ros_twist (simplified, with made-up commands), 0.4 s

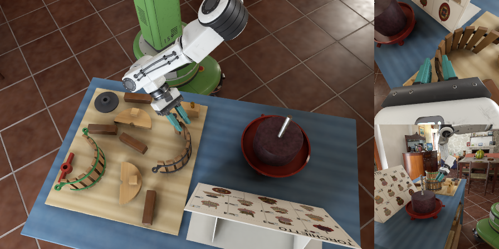R 594 -395 122, 72 3 -70, 5 -100 0, 29. Base. Camera 999 -658 1014, -39 27 -88, 65 76 -5

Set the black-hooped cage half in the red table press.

twist: {linear: {x: 0.000, y: 0.000, z: 0.000}, angular: {x: 0.00, y: 0.00, z: 0.00}}
gripper: {position: 0.000}
cmd_vel: {linear: {x: 0.000, y: 0.000}, angular: {z: 0.000}}
